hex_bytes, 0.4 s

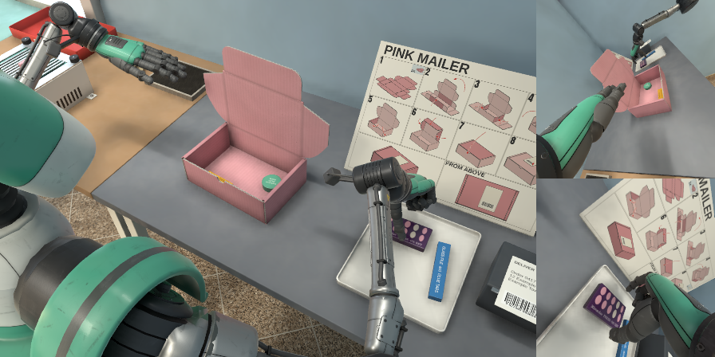R 248 729 577, 29 94 -19, 51 1 86, 52, tips 15 1 124, 15 93 125, 6 44 75, -10 40 66, -22 39 60. L -315 602 876, 24 97 -6, -95 25 21, 29, tips 56 -104 74, 27 -143 97, 4 -154 102, -18 -145 97, -40 -124 85. Base. Camera 783, -4 72 69, 100 5 0

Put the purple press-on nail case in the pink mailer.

8897F7935800800800762800800800800800800800800800800800800800800800800800800800800800B29800800800800800800800800800800800800800800800800800800
